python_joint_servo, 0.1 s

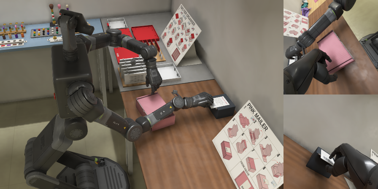R joints 39 -3 -25 60 -44 -24 56, 723 -53 880, 71 4 -71, 71 4 71, 13, tips 15 27 124, 16 66 124, 6 43 73, -10 40 65, -22 39 59. L joints 72 40 -73 107 82 -75 -15, 416 104 919, -5 23 -97, -20 95 24, 30, tips 15 -16 124, 15 -77 126, 6 -44 75, -10 -41 66, -21 -39 59. Torso joints 304. Base. Camera 8 -1267 2088, 19 74 -65, 97 -25 1
right.servo_j([0.680, -0.059, -0.431, 1.056, -0.766, -0.425, 0.985])
right.gripper.move(0.013)
right.move_thumb(0.015, 0.027, 0.124)
right.move_index(0.016, 0.066, 0.124)
right.move_middle(0.006, 0.043, 0.073)
right.move_ring(-0.010, 0.040, 0.065)
right.move_little(-0.022, 0.039, 0.059)
left.servo_j([1.251, 0.705, -1.275, 1.873, 1.433, -1.313, -0.259])
left.gripper.move(0.030)
left.move_thumb(0.015, -0.016, 0.124)
left.move_index(0.015, -0.077, 0.126)
left.move_middle(0.006, -0.044, 0.075)
left.move_ring(-0.010, -0.041, 0.066)
left.move_little(-0.021, -0.039, 0.059)
torso.move(0.304)
base.move(0.000, 0.000, 0.000)

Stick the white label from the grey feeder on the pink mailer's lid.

right.servo_j([0.680, -0.059, -0.430, 1.055, -0.768, -0.424, 0.985])
right.gripper.move(0.010)
right.move_thumb(0.015, 0.030, 0.124)
right.move_index(0.015, 0.065, 0.126)
right.move_middle(0.006, 0.044, 0.073)
right.move_ring(-0.010, 0.041, 0.066)
right.move_little(-0.021, 0.039, 0.060)
left.gripper.move(0.029)
left.move_thumb(0.015, -0.015, 0.124)
left.move_middle(0.006, -0.043, 0.075)
left.move_ring(-0.010, -0.040, 0.067)
